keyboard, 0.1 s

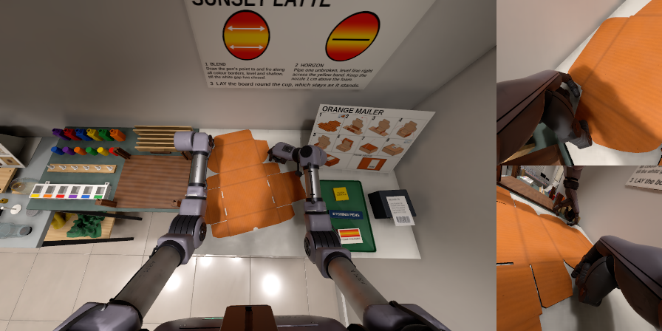R 113 768 332, -31 95 8, -80 -31 51, 0, tips 21 44 80, 20 48 125, 5 44 74, -11 40 66, -27 37 59. L -201 775 366, -1 97 -24, -17 -24 -96, 30, tips 16 -15 109, 24 -78 109, 5 -43 74, -11 -40 66, -27 -37 59. Base. Camera 779, 0 93 36, 100 0 0

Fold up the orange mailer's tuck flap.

R> d6 s12 e2 L> d7 s4 e1
